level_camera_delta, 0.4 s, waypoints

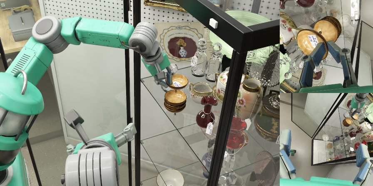R -81 535 522, -5 51 86, 94 -26 21, 116. L 95 714 965, 39 91 17, -83 42 -36, 6. Base. Camera 1233, 0 62 79, 100 0 0

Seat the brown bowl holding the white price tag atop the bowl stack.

R500500500500500500500 L500506501500500500495 B500500500
